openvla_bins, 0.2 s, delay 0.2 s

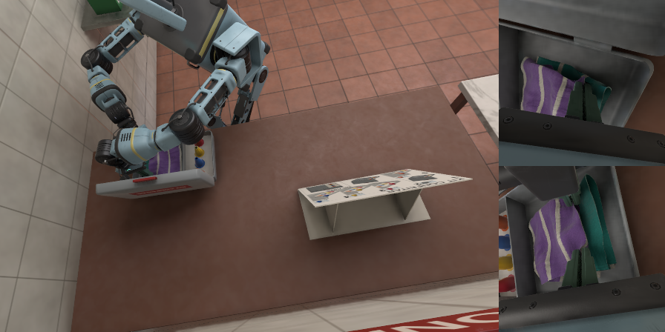R -432 -53 1165, 42 76 49, -90 29 32, 3. L -420 36 1126, 41 41 81, -91 27 32, 2. Base. Camera 1816, -11 -43 -90

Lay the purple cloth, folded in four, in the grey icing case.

128 128 128 129 128 128 56 128 128 128 129 128 128 55 128 128 128
